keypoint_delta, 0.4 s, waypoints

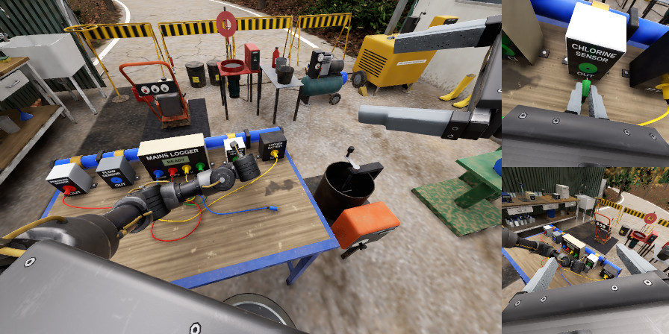R 168 89 227, -72 28 64, 52 -39 76, 110. L -50 575 524, -17 71 68, 97 0 24, 13. Base. Head 16 48. Camera 636, 0 74 67, 100 0 0

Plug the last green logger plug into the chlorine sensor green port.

R500500500 L495498506492502495517502502 B500500500
